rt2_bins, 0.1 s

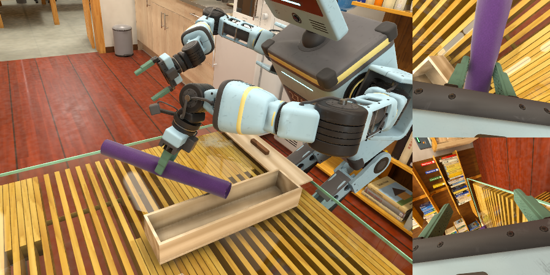R 620 -265 171, 88 9 -47, -47 -5 -88, 110. L 667 134 114, 40 -7 -92, -66 -72 -23, 42. Base. Camera 835 773 617, -34 -78 -53, -93 37 5

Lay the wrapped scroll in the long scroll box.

0 128 128 128 128 128 128 0 116 139 127 123 132 147 181 128 128 128
